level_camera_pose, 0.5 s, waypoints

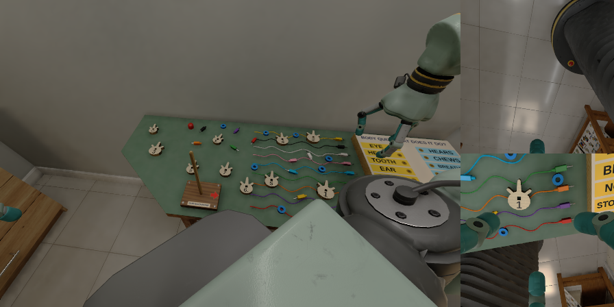R 385 350 335, 0 100 -4, 66 -3 -75, 76, tips 0 -46 146, 40 23 147, -40 23 147. L -382 258 56, 0 100 0, 83 0 56, 142, tips 0 82 147, 71 -41 147, -71 -41 147. Base. Head -34 50. Camera 598, 0 77 64, 100 0 0
R596588334500600496566497425076t500500500i500500500m500500500 L405565264500600500583500556142t500500500i500500500m500500500 B500500500 E500500

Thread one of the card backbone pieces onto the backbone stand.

R593603330496600491599503483076
